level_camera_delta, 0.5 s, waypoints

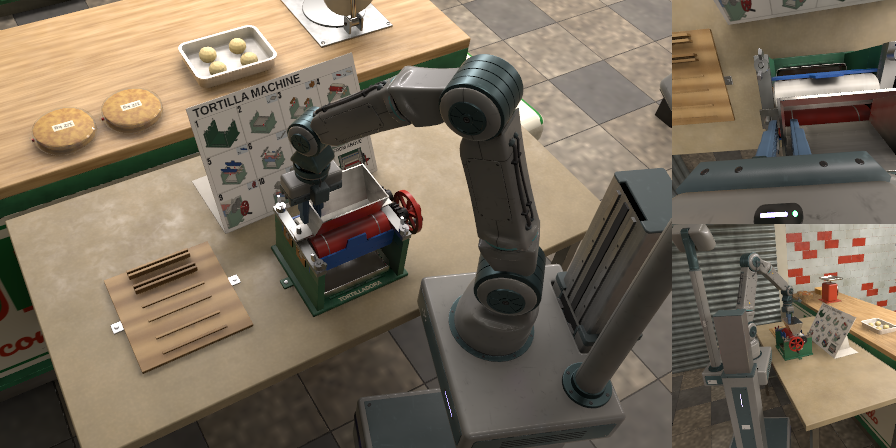R -8 1080 936, 0 100 0, 87 0 49, 18. Base. Camera 2103, 3 76 65, 100 -4 0

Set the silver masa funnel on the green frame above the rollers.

R500482499 B500500500
